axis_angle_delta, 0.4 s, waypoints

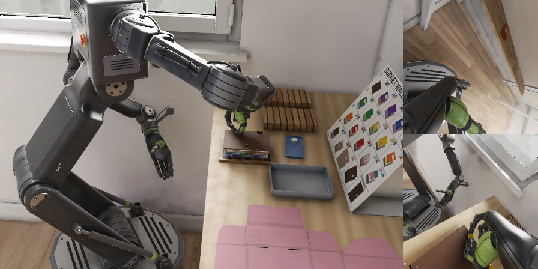R 349 -240 824, -1 1 -100, 5 100 1, 3, tips 18 34 106, 22 59 107, 6 45 62, -10 43 56, -22 42 51. L 175 -24 607, -40 -91 -8, -52 16 84, 96, tips 15 12 123, 21 -106 124, 4 -106 125, -13 -107 122, -28 -104 102. Base. Camera -338 -1427 1616, 37 78 -51, 91 -41 3

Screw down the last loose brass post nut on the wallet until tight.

right position: -0.1 -0.1 -0.1; rotation: -0.01 -0.01 -1.00 13.4; gripper: 0.0; thumb: 0.1 1.2 -0.7; index: -0.1 -1.3 -0.8; middle: 0.0 0.0 0.0; ring: 0.0 0.0 0.0; little: 0.1 -0.1 0.1
left position: 0.0 0.0 0.0
base: 0.0 0.0 0.0
